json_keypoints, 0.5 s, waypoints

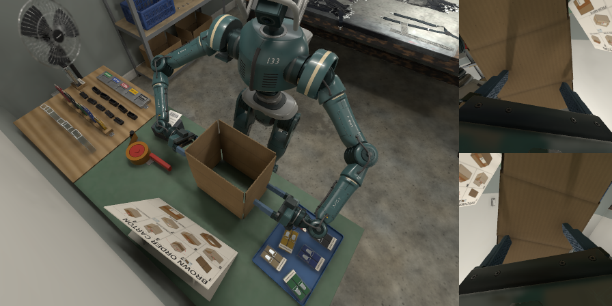R 463 -51 1038, 0 100 0, -88 1 -47, 105. L 467 269 1039, 1 -100 2, 88 1 48, 105. Base. Camera 774 370 1830, -41 -33 -85, -60 80 -3
{"right": {"points": [462.4, -171.3, 1037.3, 517.7, -51.6, 1067.2, 408.1, -50.9, 1008.1]}, "left": {"points": [466.6, 389.4, 1036.4, 522.4, 270.3, 1068.6, 412.2, 268.5, 1008.8]}, "base": [0.0, 0.0, 0.000]}

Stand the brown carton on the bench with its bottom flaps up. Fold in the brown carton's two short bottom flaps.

{"right": {"points": [449.3, -176.5, 1060.3, 475.9, -56.9, 1117.9, 424.8, -56.0, 1003.7]}, "left": {"points": [454.2, 394.4, 1059.2, 478.9, 275.8, 1118.0, 429.1, 273.2, 1006.1]}, "base": [0.1, 0.1, 0.000]}
